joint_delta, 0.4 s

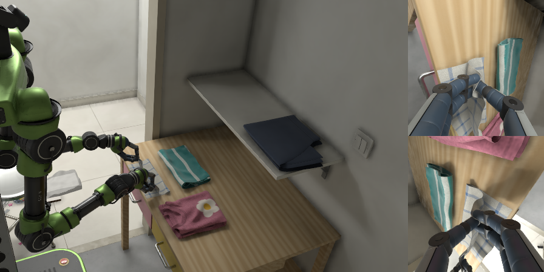R joints -19 -16 113 18 -16 163, 529 -46 809, 61 29 -74, -68 -28 -67, 0, tips 0 -4 145, 12 3 146, -12 3 147. L joints -6 -19 116 21 -16 157, 534 158 808, 66 -12 -74, 72 -16 67, 0, tips 0 5 146, 12 -2 147, -12 -3 147. Torso joints 547. Base. Camera -46 -1356 2104, 43 69 -58, 88 -46 10

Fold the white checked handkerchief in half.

R508524506494487504500t500524485i500482490m500480489 L505527509489477512500t500474484i500520489m500521488
